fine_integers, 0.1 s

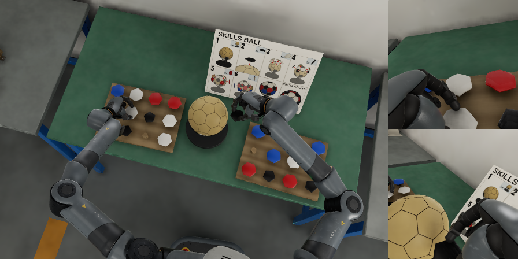R 631 -26 1028, -24 34 -91, 88 46 -7, 12, tips 14 28 123, 25 68 125, 6 45 63, -14 43 56. L 661 414 827, 6 -40 -91, -96 -26 5, 20, tips 16 -21 123, 26 -72 125, 6 -45 64, -14 -43 57. Base. Camera 103 66 2334, 32 4 -95, 13 -99 0
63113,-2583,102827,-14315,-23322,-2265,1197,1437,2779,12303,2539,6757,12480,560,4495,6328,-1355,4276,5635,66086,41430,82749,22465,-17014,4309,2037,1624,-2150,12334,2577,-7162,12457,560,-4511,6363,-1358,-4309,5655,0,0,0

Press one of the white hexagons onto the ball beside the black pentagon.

64141,-429,104908,-14001,-23493,-2190,0,1827,4419,11819,2437,5144,11980,560,4497,6318,-1345,4280,5627,66095,41449,82603,22462,-17016,4306,514,1824,-3850,11934,2477,-5562,12057,560,-4521,6365,-1342,-4250,5606,-3,0,2
